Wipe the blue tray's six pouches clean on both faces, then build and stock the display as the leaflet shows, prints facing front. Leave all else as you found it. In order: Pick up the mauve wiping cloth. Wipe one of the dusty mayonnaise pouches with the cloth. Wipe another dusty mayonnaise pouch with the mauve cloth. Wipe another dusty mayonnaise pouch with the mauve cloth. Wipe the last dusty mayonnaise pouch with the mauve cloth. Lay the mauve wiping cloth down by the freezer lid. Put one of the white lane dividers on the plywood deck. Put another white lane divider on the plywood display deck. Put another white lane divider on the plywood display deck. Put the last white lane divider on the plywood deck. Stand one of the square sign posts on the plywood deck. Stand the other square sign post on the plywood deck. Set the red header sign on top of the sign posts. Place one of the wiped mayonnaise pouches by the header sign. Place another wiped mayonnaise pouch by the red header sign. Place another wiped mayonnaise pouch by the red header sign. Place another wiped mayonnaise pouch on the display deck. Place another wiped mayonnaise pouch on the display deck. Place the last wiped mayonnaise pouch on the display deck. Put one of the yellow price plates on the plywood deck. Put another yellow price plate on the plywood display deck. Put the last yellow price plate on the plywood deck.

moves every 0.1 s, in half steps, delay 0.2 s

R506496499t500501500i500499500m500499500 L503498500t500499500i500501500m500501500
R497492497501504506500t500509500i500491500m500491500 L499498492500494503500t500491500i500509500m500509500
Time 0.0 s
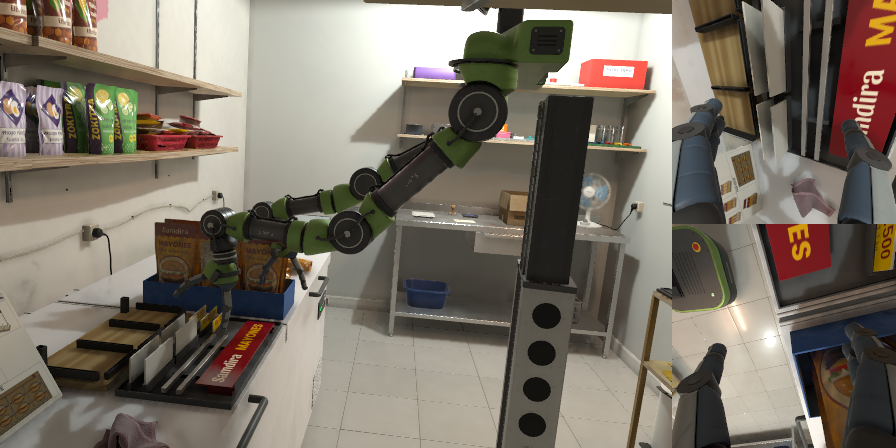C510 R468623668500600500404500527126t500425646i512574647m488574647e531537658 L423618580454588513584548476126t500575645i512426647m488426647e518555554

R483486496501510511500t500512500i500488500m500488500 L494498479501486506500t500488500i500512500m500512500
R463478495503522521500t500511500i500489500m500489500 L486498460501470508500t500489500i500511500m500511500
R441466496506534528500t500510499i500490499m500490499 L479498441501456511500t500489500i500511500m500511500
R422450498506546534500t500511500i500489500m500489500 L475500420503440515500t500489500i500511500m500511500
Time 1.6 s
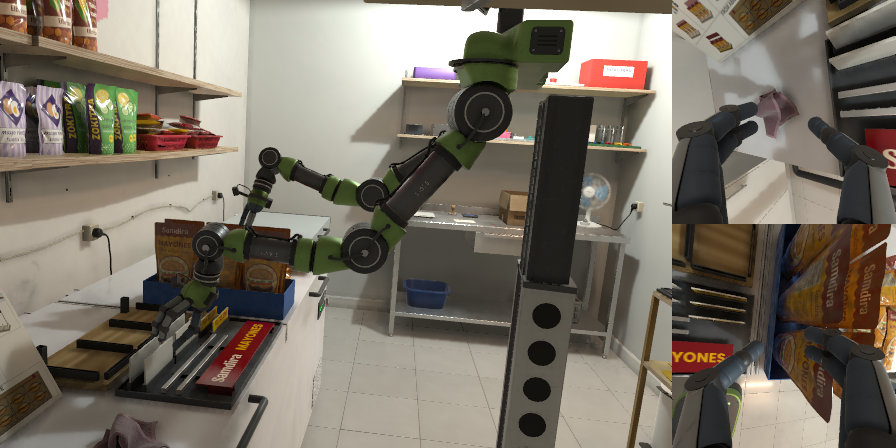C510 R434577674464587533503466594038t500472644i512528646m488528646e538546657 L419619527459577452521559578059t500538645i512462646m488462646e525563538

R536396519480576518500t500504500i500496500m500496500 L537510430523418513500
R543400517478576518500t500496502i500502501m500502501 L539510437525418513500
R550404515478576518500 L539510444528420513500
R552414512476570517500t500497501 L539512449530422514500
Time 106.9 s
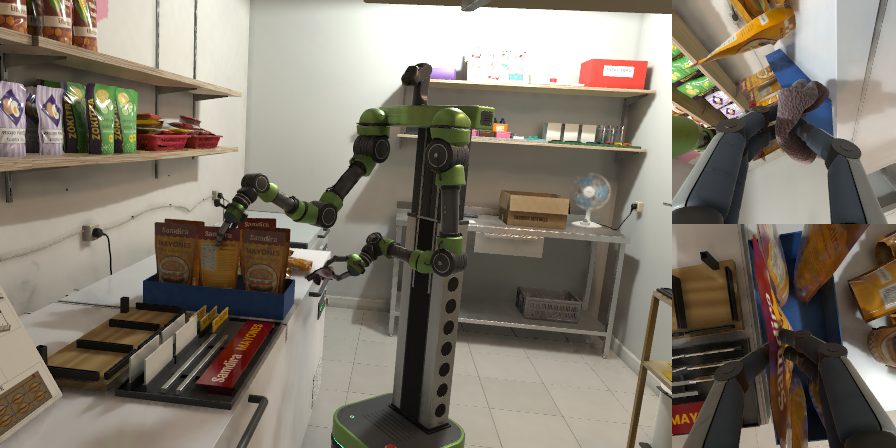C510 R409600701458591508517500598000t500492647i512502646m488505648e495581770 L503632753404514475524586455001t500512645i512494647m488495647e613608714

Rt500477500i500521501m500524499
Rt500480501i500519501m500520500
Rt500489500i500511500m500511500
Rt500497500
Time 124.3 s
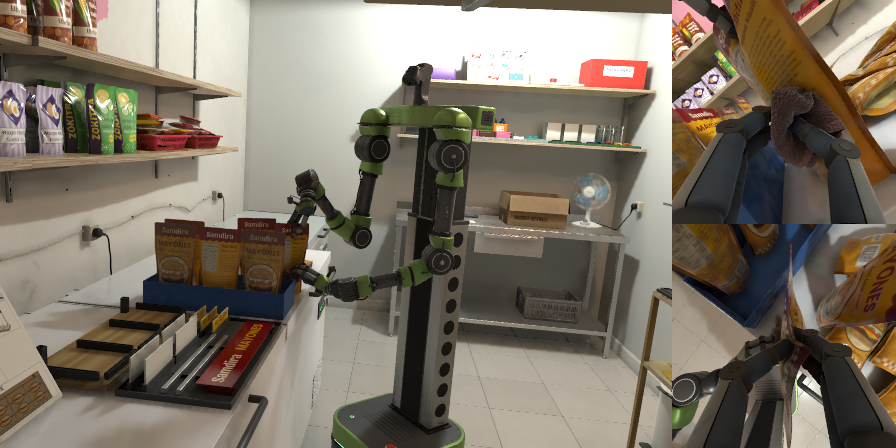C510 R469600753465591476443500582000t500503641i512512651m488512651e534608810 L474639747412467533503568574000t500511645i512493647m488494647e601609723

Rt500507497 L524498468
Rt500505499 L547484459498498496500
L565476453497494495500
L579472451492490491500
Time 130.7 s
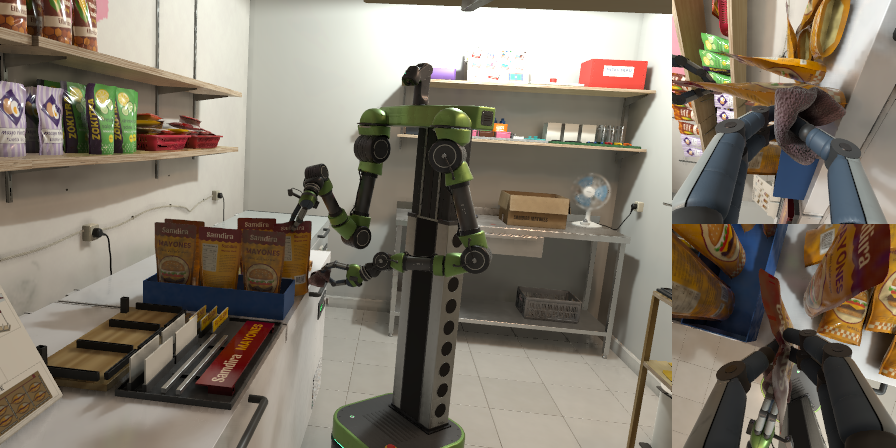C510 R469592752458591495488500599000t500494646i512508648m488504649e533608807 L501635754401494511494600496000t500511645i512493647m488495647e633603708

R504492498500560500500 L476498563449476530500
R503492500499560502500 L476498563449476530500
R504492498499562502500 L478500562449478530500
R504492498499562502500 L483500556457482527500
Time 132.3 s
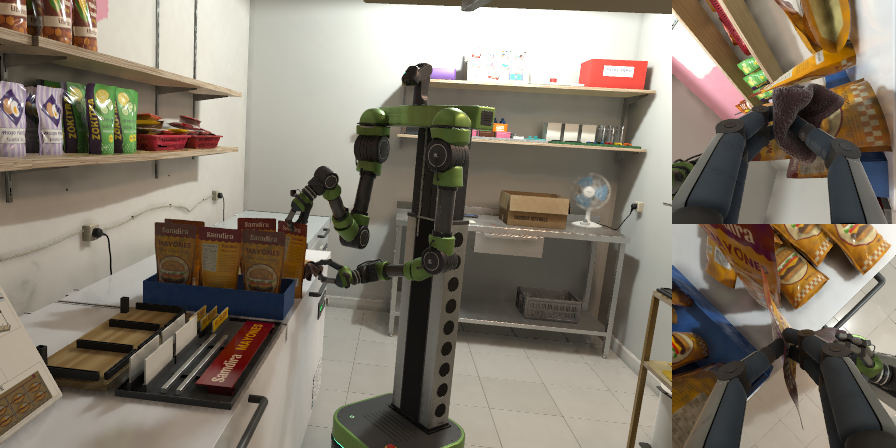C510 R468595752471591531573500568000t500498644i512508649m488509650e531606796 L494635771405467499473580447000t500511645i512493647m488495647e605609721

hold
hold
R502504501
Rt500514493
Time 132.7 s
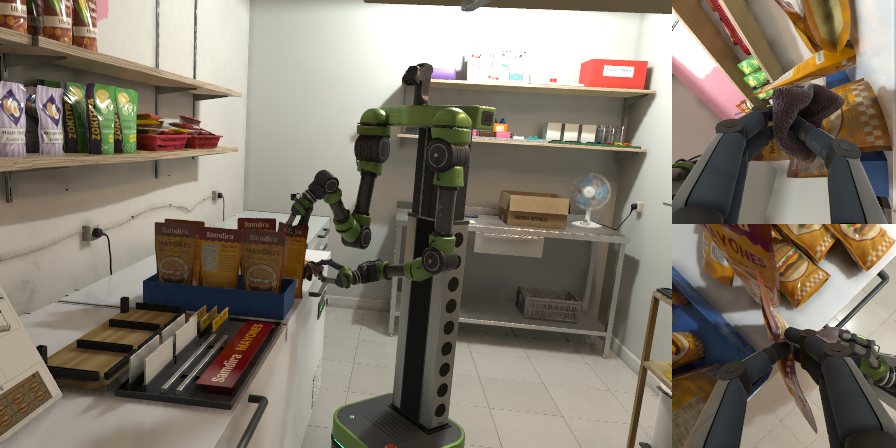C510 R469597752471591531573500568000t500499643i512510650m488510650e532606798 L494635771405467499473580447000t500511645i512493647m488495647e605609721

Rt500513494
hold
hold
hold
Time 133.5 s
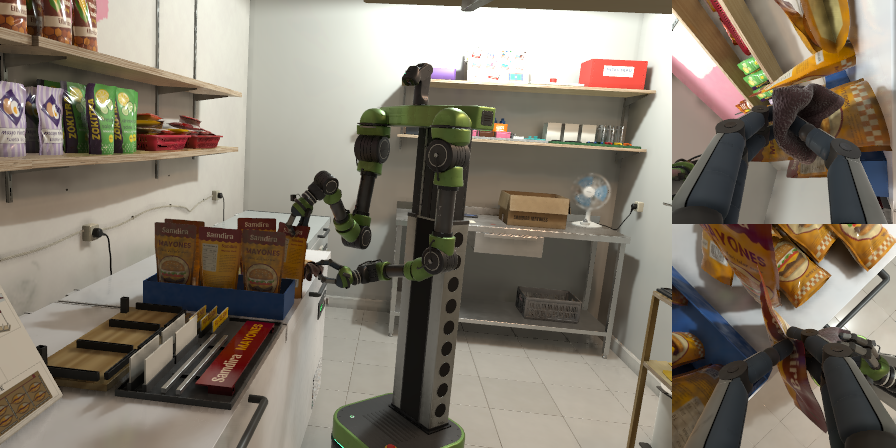C510 R469598752471591531573500568000t500500642i512510650m488511650e533607799 L494635771405467499473580447000t500511645i512493647m488495647e606609721

Rt500472504i500520498m500519498
Rt500473501i500516499m500515499
Rt500479500i500509500m500508500
Rt500485499i500503500
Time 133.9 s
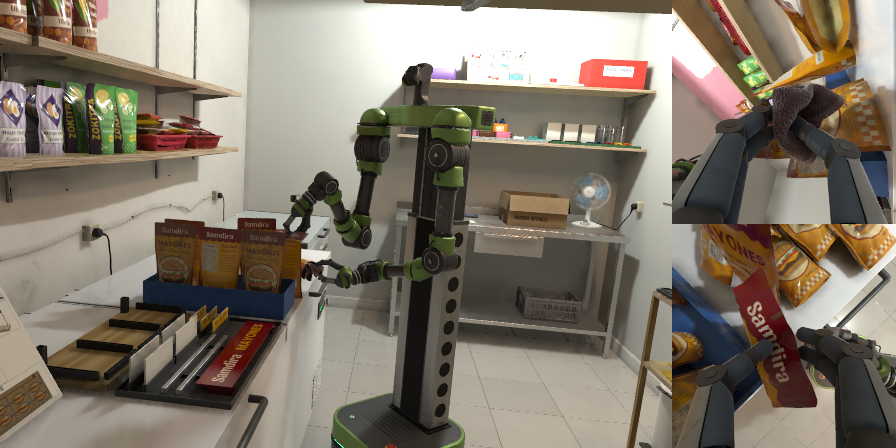C510 R469599752471591531573500568043t500468645i512529646m488528646e533607799 L494635771405467499473580447000t500511645i512493647m488495647e606609721

hold
Rt500498500
Rt500502500
Rt500505501
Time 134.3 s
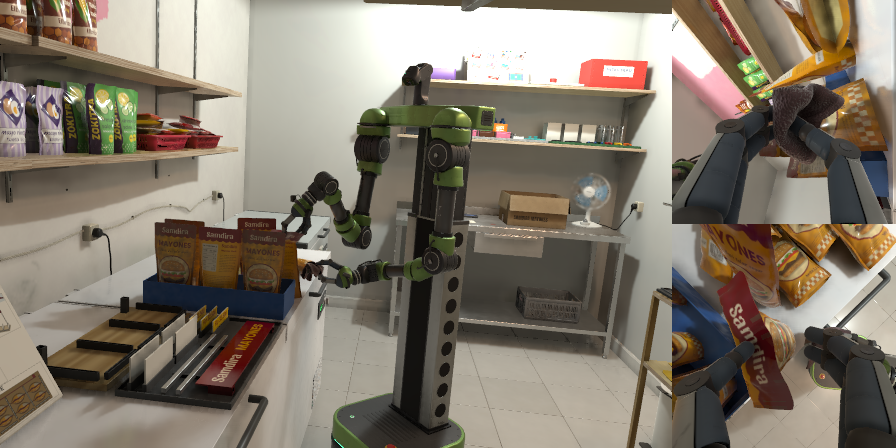C510 R469599752471591531573500568055t500458645i512531646m488530647e533607799 L494635771405467499473580447000t500511645i512493647m488495647e606609721

Rt500506501
Rt500507501
Rt500506500
Rt500505500
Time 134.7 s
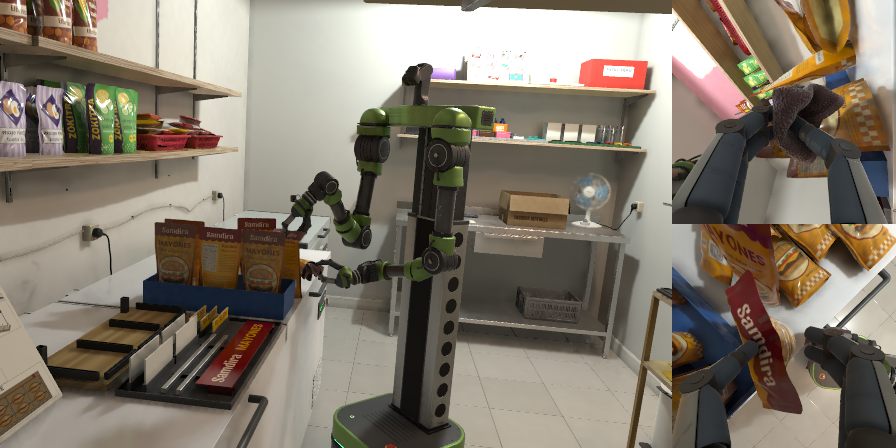C510 R469599752471591531573500568049t500464645i512531646m488530647e533607799 L494635771405467499473580447000t500511645i512493647m488495647e606609721

Rt500504500
Rt500502500
hold
Rt500499500
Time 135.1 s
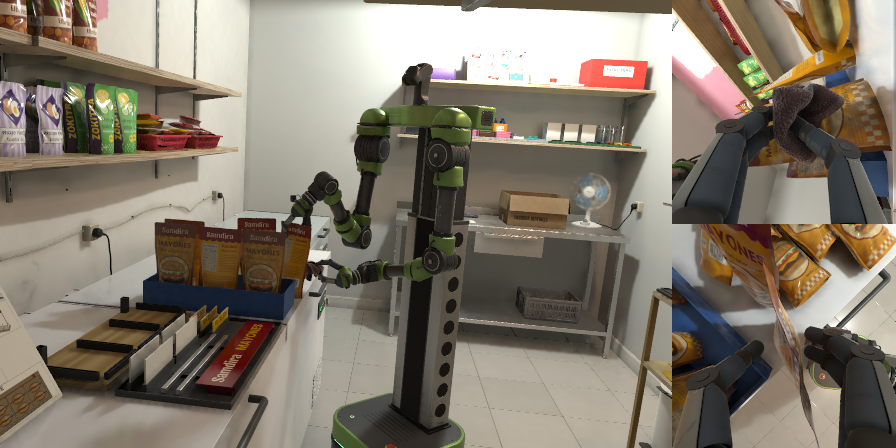C510 R469599752471591531573500568043t500470645i512531646m488530647e533607799 L494635771405467499473580447000t500511645i512493647m488495647e606609721

hold
hold
hold
hold
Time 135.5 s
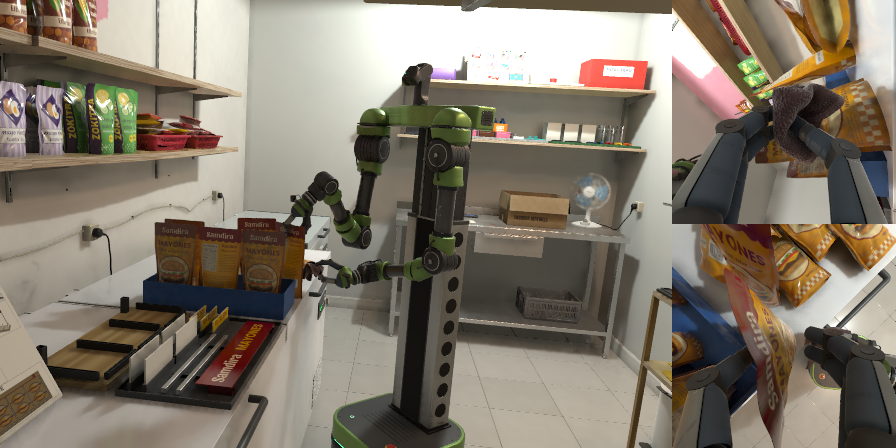C510 R469599752471591531573500568044t500469645i512531646m488530647e533607799 L494635771405467499473580447000t500511645i512493647m488495647e606609721

hold
hold
hold
hold
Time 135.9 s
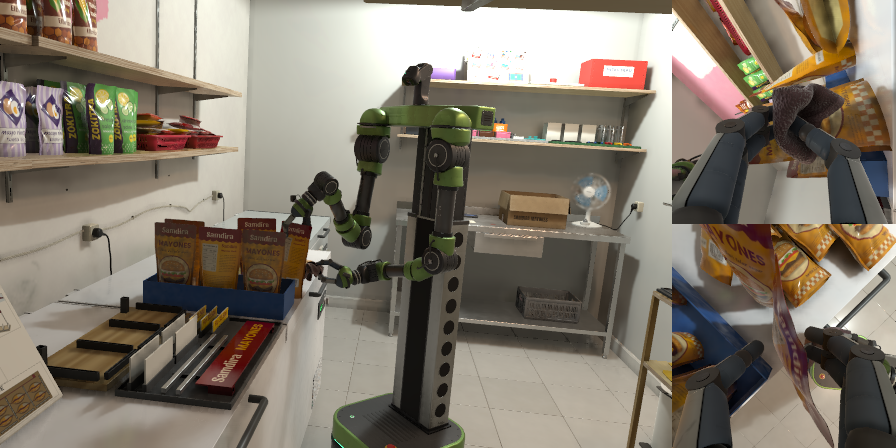C510 R469599752471591531573500568044t500469645i512531646m488530647e533607799 L494635771405467499473580447000t500511645i512493647m488495647e606609721

hold
hold
hold
hold
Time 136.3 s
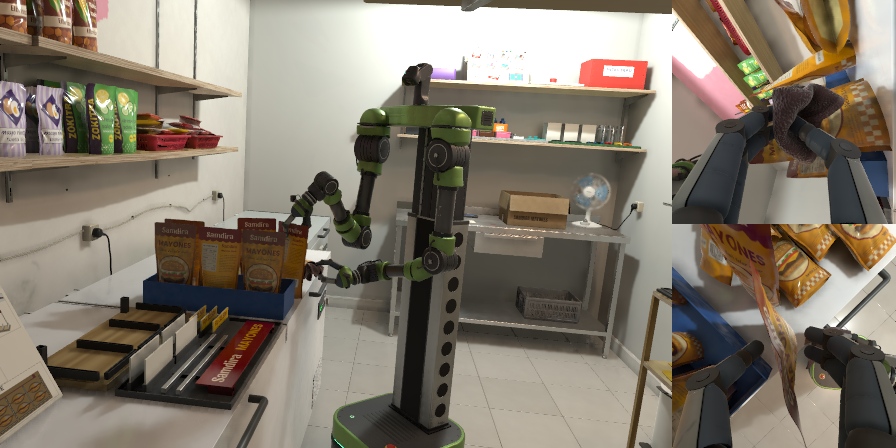C510 R469599752471591531573500568044t500469645i512531646m488530647e533607799 L494635771405467499473580447000t500511645i512493647m488495647e606609721

hold
hold
hold
hold
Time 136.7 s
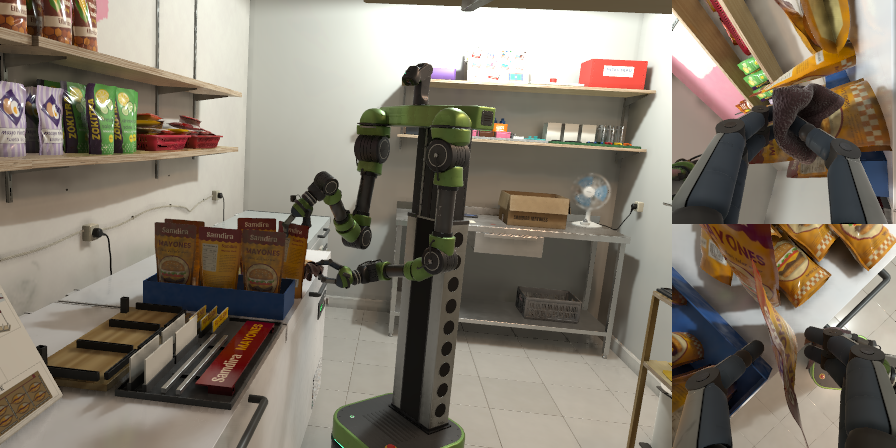C510 R469599752471591531573500568044t500469645i512531646m488530647e533607799 L494635771405467499473580447000t500511645i512493647m488495647e606609721

R501502498500496500500t500505500i500496500m500495500
R501504498499492502500
R503506497499488502500i500496500
R503508497500486500500i500499500
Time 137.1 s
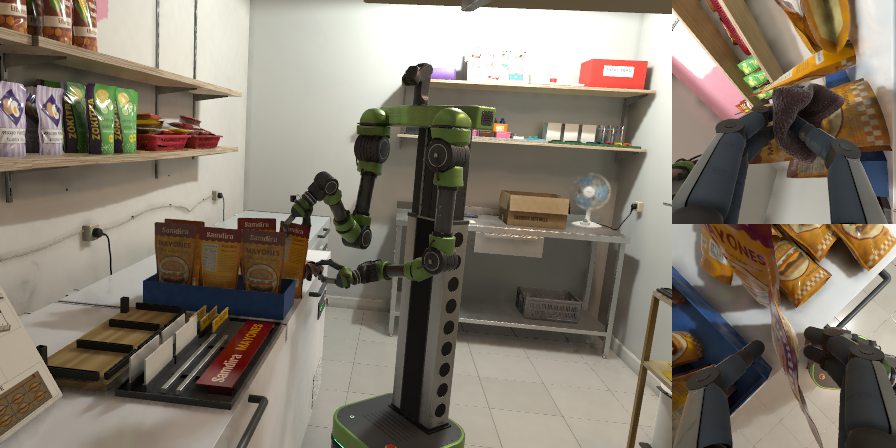C510 R468599752471591530572500569038t500472645i512528646m488527647e533607800 L494635771405467499473580447000t500511645i512493647m488495647e606609721

R503508497500486500500t500506499i500496500m500495499
R503508497500486500500t500501500i500500501m500499500
R502508494500488500500t500499500i500499500m500501500
R502508494500488500500
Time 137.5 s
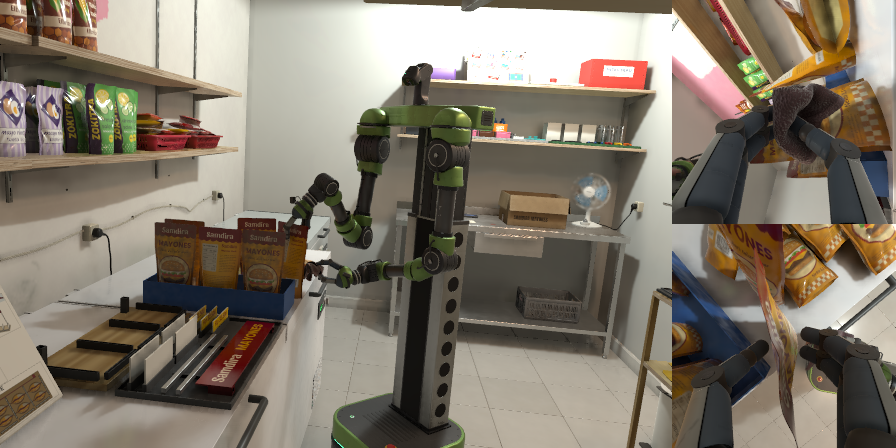C510 R469600751468591528566500575031t500476645i512525646m488523646e534607802 L494635771405467499473580447000t500511645i512493647m488495647e606609721

R503508497500488500500
R503508497500488500500
R503504500500490500500
R503502500
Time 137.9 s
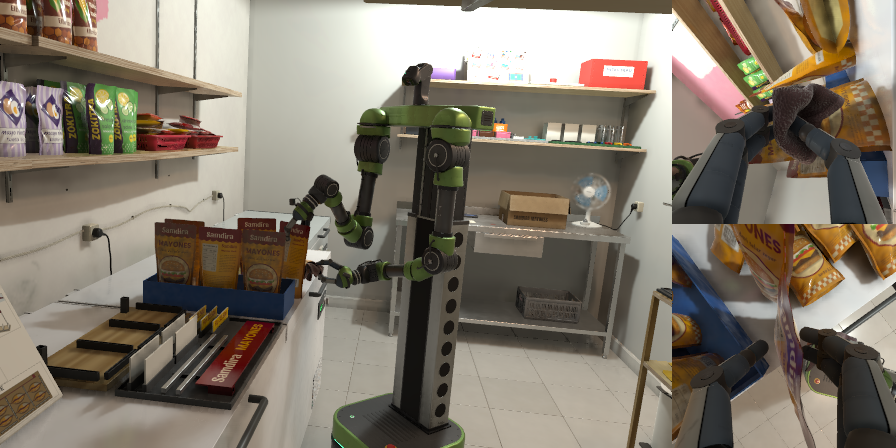C510 R469602750466591526561500579034t500474645i512525646m488525646e535608803 L494635771405467499473580447000t500511645i512493647m488495647e606609721

hold
Rt500503500i500497500m500496500
Rt500504500i500496500m500495500
Rt500504500
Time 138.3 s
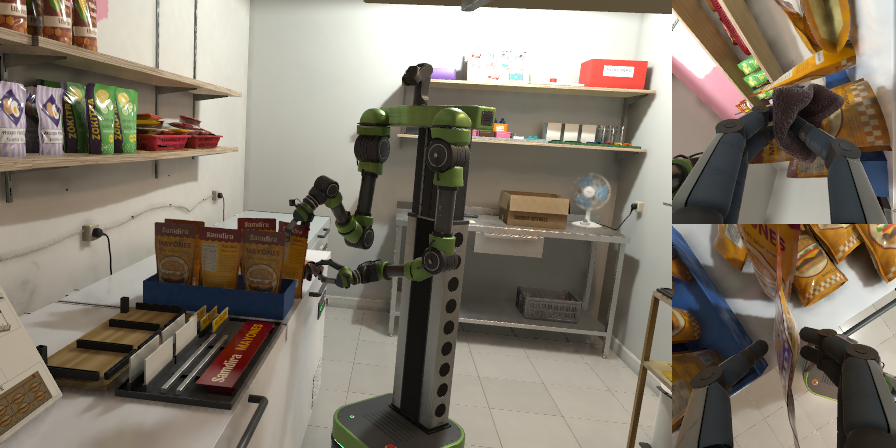C510 R469602750466591525559500581034t500474645i512525646m488525646e536608804 L494635771405467499473580447000t500511645i512493647m488495647e606609721

Rt500504500i500496500m500495500
Rt500504500i500496500m500495500
Rt500504500i500496500m500495500
Rt500504500i500496500m500495500
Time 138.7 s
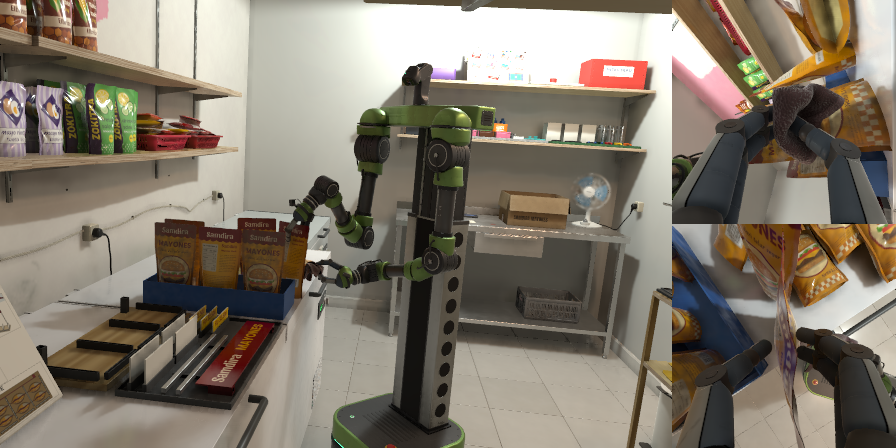C510 R469602750466591525559500581023t500479645i512520646m488519646e536608804 L494635771405467499473580447000t500511645i512493647m488495647e606609721

Rt500504500i500496500m500495500
Rt500504500i500496500m500495500
Rt500504500i500496500m500495500
Rt500504500i500496500m500495500
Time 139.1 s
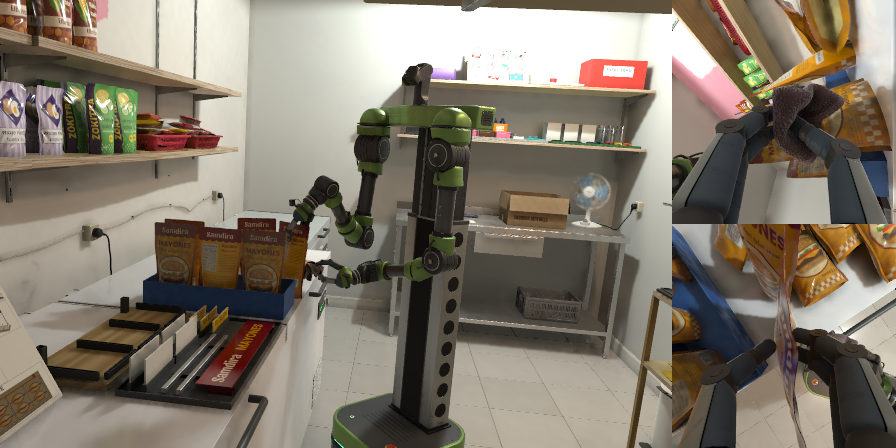C510 R469602750466591525559500581013t500484645i512516646m488513647e536608804 L494635771405467499473580447000t500511645i512493647m488495647e606609721

Rt500504500i500496500m500495500
Rt500504500i500496500m500495500
Rt500504500i500496500m500494499
Rt500505500i500496500m500494499
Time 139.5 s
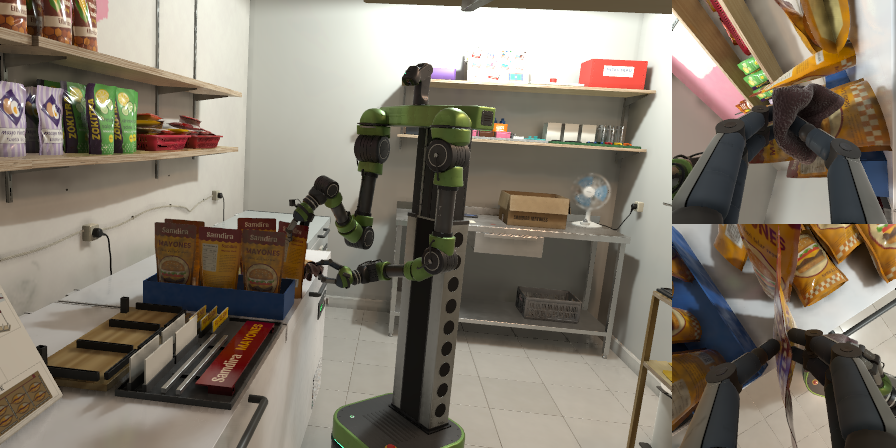C510 R469602750466591525559500581005t500488645i512511646m488509647e536608804 L494635771405467499473580447000t500511645i512493647m488495647e606609721

Rt500505500i500496500m500494499
Rt500506499i500495500m500494499
Rt500507499i500495500m500493499
Rt500505499i500495500
Rt500502499i500494500m500497499
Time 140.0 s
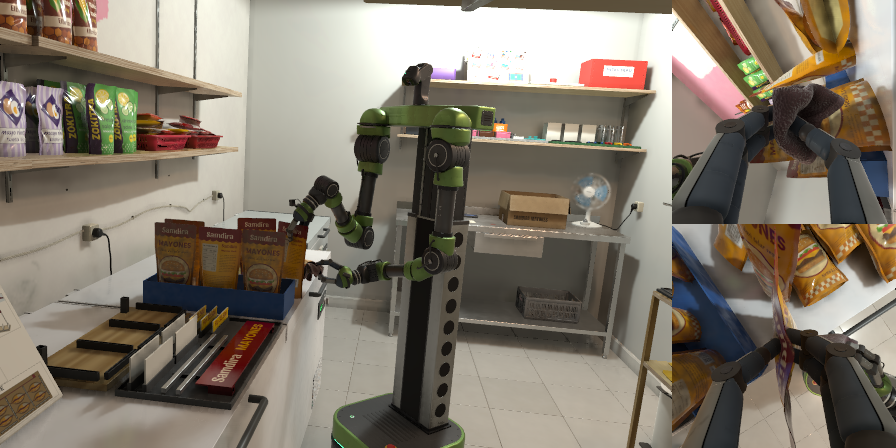C510 R469602750466591525559500581000t500491646i512507647m488506648e536608804 L494635771405467499473580447000t500511645i512493647m488495647e606609721

Rt500506497i500496498m500494497
Rt500513494i500492496m500489495
Rt500519490i500488493m500484492
Rt500521490i500487493m500483492
hold
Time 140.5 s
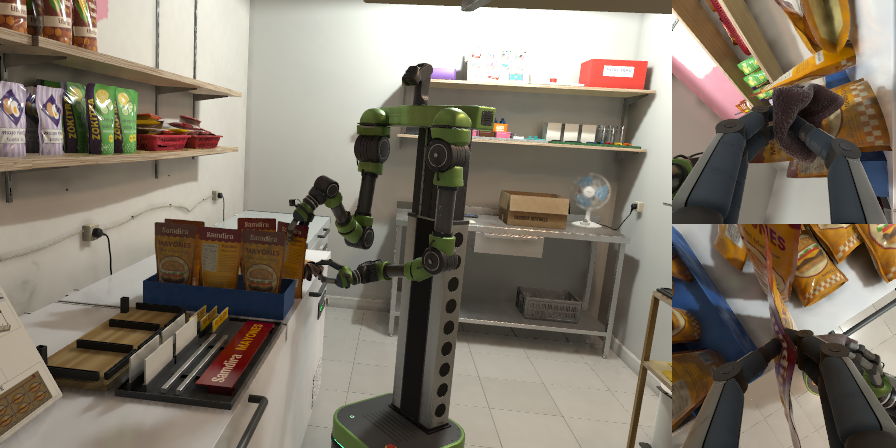C510 R469602750466591525559500581000t500492646i512504647m488505648e536608804 L494635771405467499473580447000t500511645i512493647m488495647e606609721

hold
Rt500519490
hold
hold
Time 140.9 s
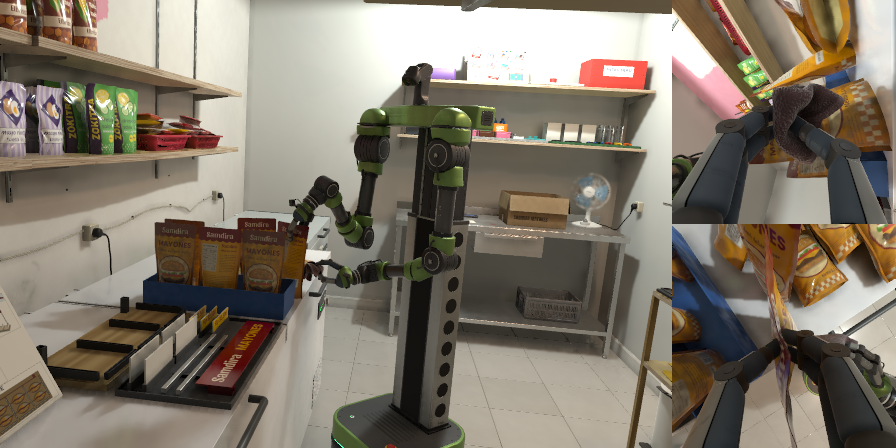C510 R469602750466591525559500581000t500492646i512503645m488505648e536608804 L494635771405467499473580447000t500511645i512493647m488495647e606609721

R502490501
R503482503500502500500
R502474504499504502500i500490496
R501472506499510502500
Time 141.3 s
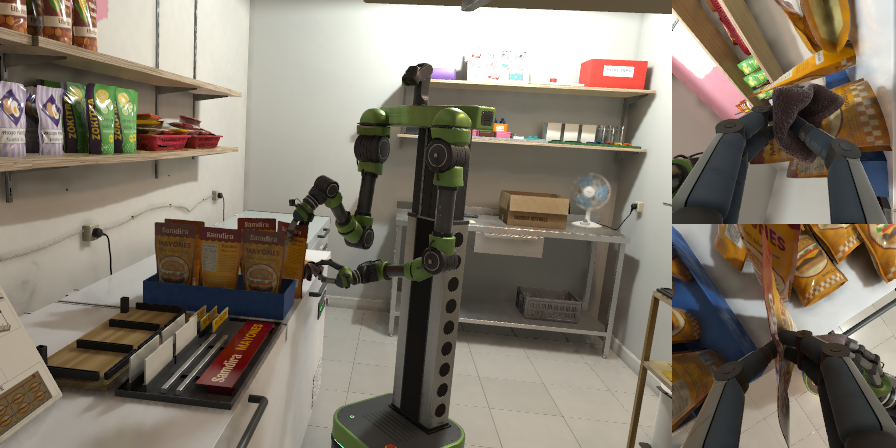C510 R469602750466591525559500581000t500492647i512501644m488505648e535608804 L494635771405467499473580447000t500511645i512493647m488495647e606609721

R501476506499514502500
R503480505499518502500 L503498500
R506480505500520500500
R505482504502520501500
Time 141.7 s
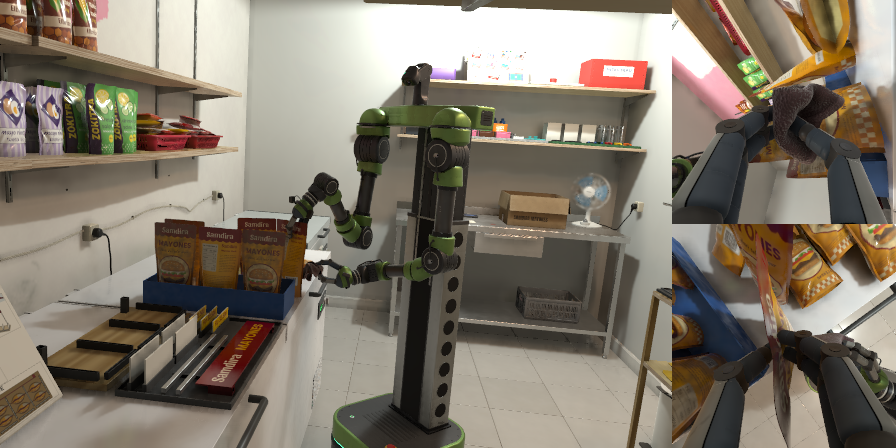C510 R468599751468591527564500577000t500491647i512501644m488504648e534607801 L494635771405468499473580447000t500511645i512493647m488495647e606609721

R503486503500518500500
R503492503500514500500
R503498503
R504504501
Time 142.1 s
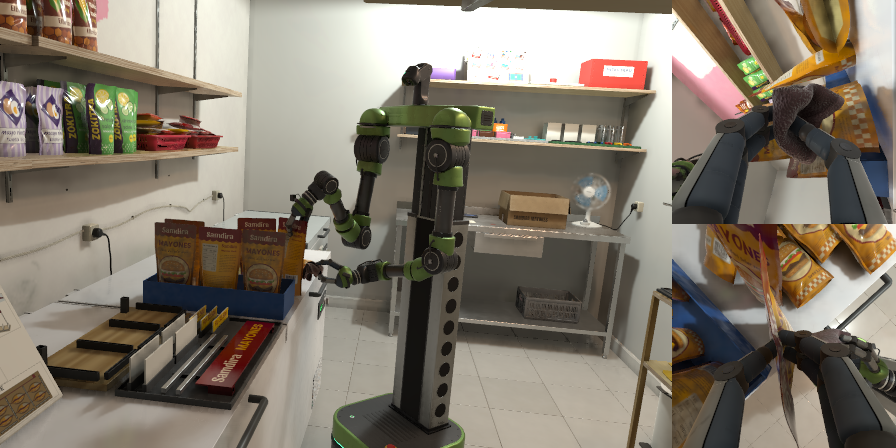C510 R468598752471591530572500569000t500491647i512501644m488504648e533607799 L494635771405467499473580447000t500511645i512493647m488495647e606609721

R504510501
R503512500
R503506500499500502500
hold
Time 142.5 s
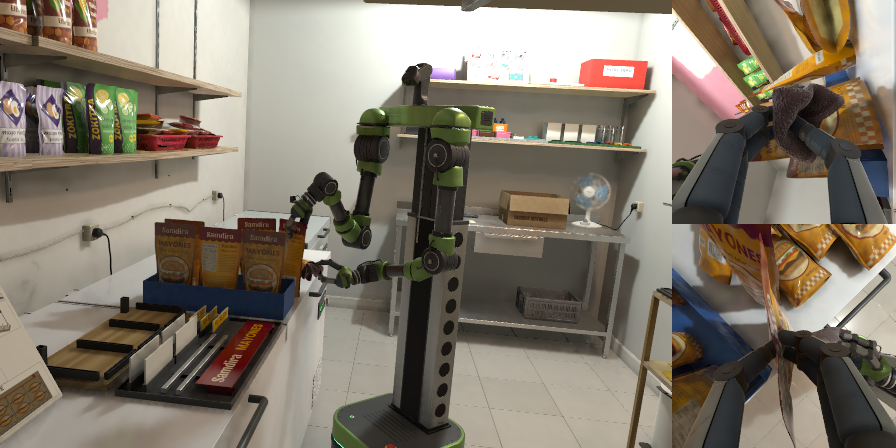C510 R468600752472591531573500568000t500491647i512501644m488504648e533607800 L494635771405467499473580447000t500511645i512493647m488495647e606609721

hold
hold
hold
hold
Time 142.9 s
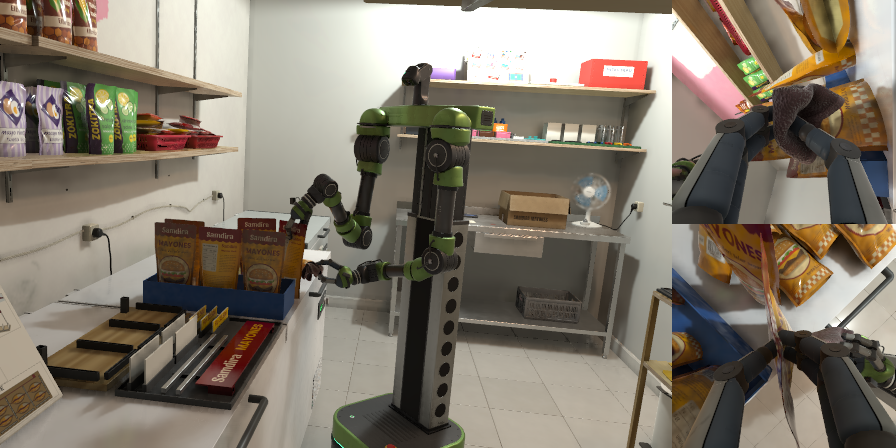C510 R468601752471591531573500568000t500491647i512501644m488504648e534607801 L494635771405467499473580447000t500511645i512493647m488495647e606609721

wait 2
L500500500
L484508494
L465518489500498500500
L442530483
L428534477500496500500
L431528467
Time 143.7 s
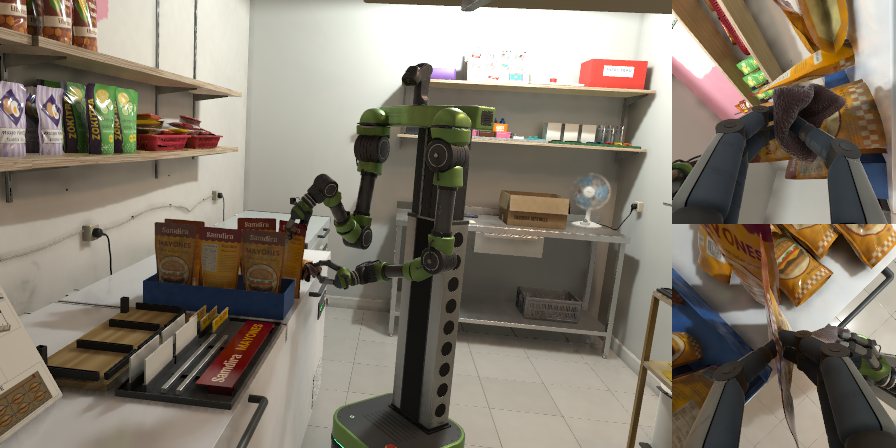C510 R468601752471591531573500568000t500491647i512501644m488504648e534607801 L490637770405467498473581447000t500511645i512493647m488495647e603609724

L445516460498498499500
L464504455498500499500
L477490455498502499500
L489458460
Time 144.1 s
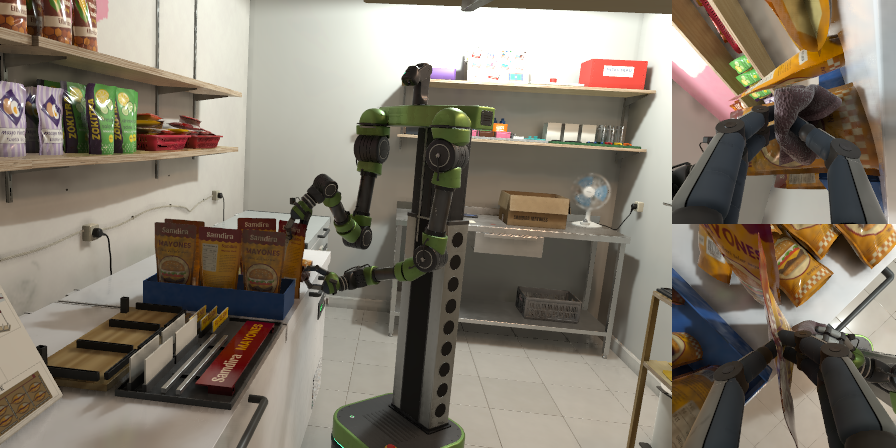C510 R468601752471591531573500568000t500491647i512501644m488504648e534607801 L479641764405467497474580447000t500511645i512493647m488495647e598608727

L497424466500504500500
L493390476
L486374489499500502500
L478396505499496502500
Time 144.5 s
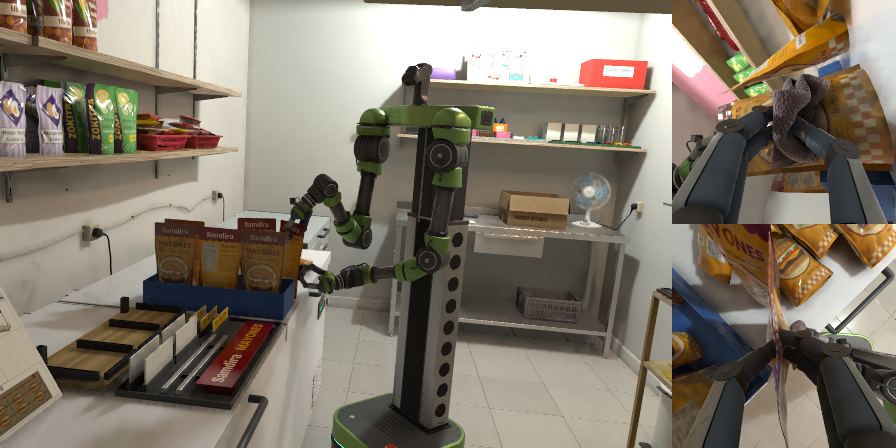C510 R468601752471591531573500568000t500491647i512501644m488504648e534607801 L477634758405468499474581447000t500511645i512493647m488495647e603609723

L473440517499492502500
L477512525
L484572526500494500500
L497616516
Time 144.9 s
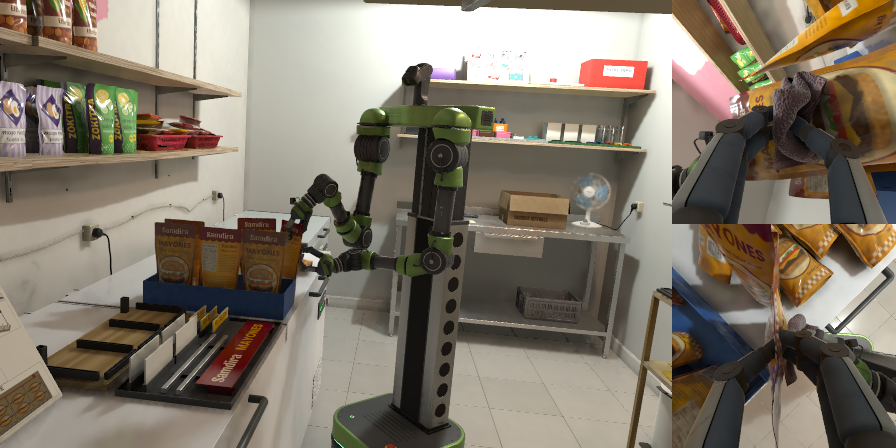C510 R468601752471591531573500568000t500491647i512501644m488504648e534607801 L473619758405468497475580446000t500511645i512493647m488495647e601609725

L510632503500500500500
L522604489500504500500
L528556482500506500500
L528486476500506500500
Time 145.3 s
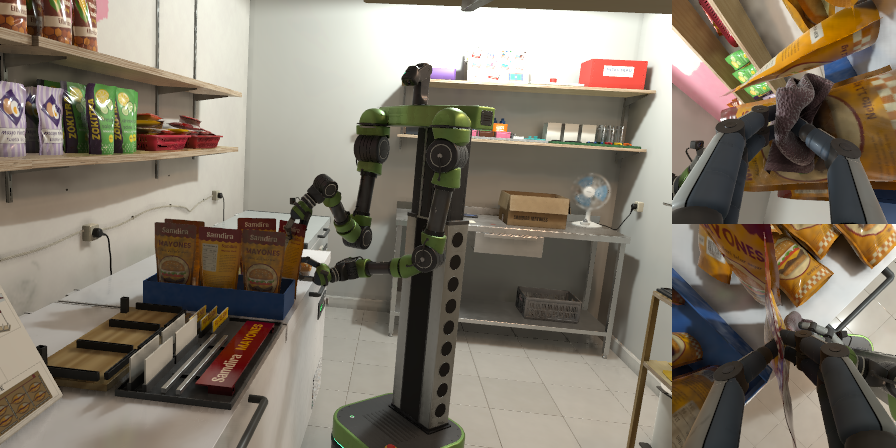C510 R468601752471591531573500568000t500491647i512502645m488504648e534607801 L472637761406467495475580446000t500511645i512493647m488494647e596608728

L522428477500506500500
L506382484500502500500
L491366492
L479392506499496502500
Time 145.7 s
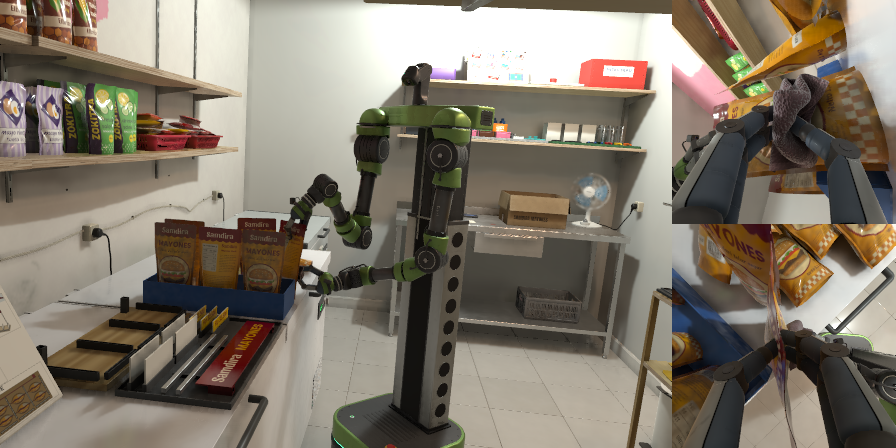C510 R468601752471591531573500568000t500491647i512502645m488504648e534607801 L476635757405468498474580447000t500511645i512493647m488495647e603609724

L474440515499494502500
L477510525499492502500
L485572524
L497616516
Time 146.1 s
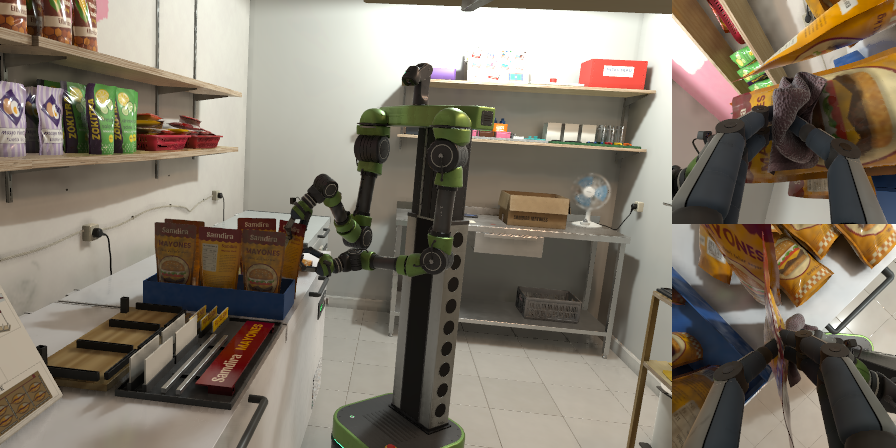C510 R468601752471591531573500568000t500491647i512502645m488504648e534607801 L473619758405468497475580446000t500511645i512493647m488495647e601609725

L509632505500500500500
L520606491500504500500
L528558482500506500500
L528488476500506500500
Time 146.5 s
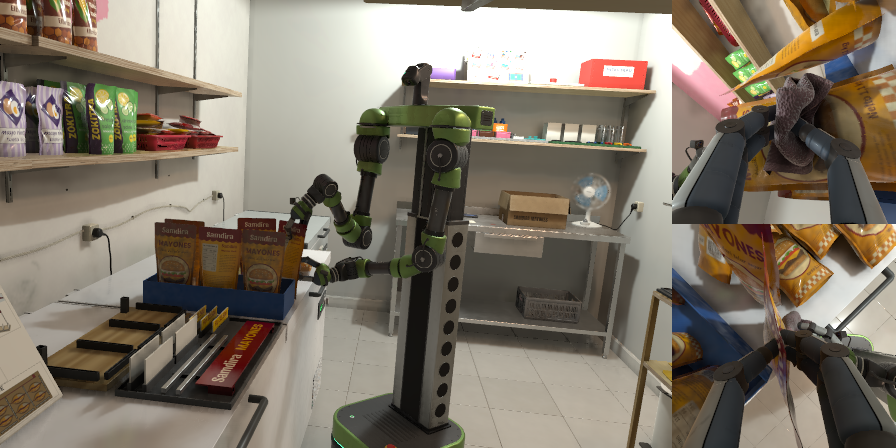C510 R468601752471591531573500568000t500491647i512502645m488504648e534607801 L472637760406467495475580446000t500511645i512493647m488494647e595608729

L519428477501506498500
L506382484
L491368492500500500500
L481394505499496502500
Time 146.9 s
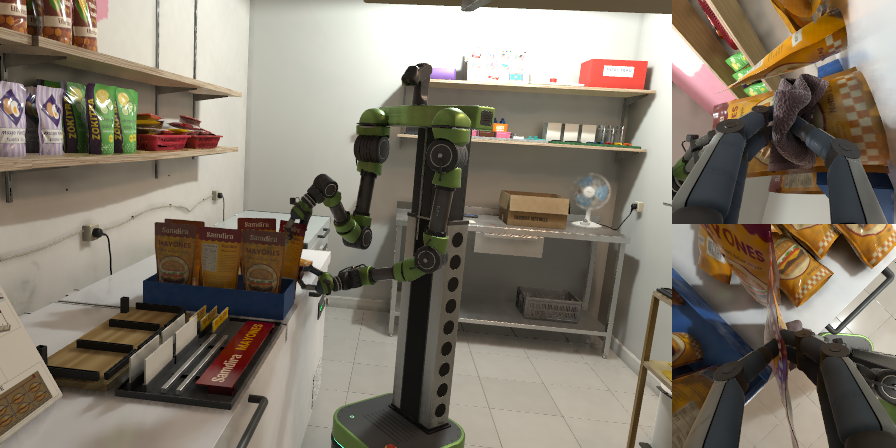C510 R468601752471591531573500568000t500491647i512502645m488504648e534607801 L475635757405468498474581447000t500511645i512493647m488495647e603609724

L473440517499494502500
L478510523499492502500
L485570524
L497616516
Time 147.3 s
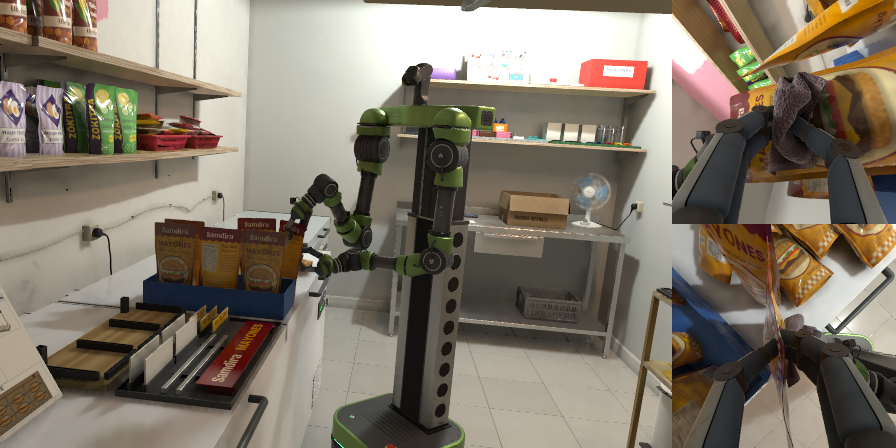C510 R468601752471591531573500568000t500491647i512502645m488504648e534607801 L472619757405468497475581447000t500511645i512493647m488495647e601609725

L509632505500500500500
L520606491500504500500
L525560482500506500500
L526490478498508499500
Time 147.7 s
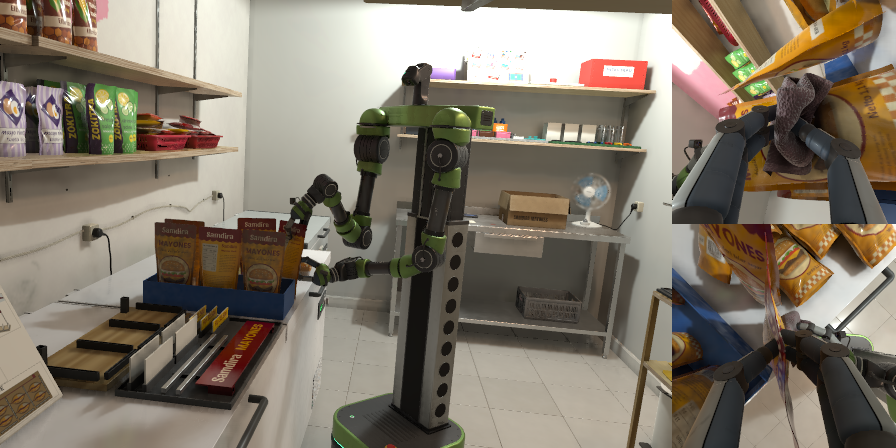C510 R468601752471591531573500568000t500491647i512502645m488504648e534607801 L472636760406467495475580446000t500511645i512493647m488494647e596608728

L521432478
L506384484
L491368492500500500500
L481394505502496501500
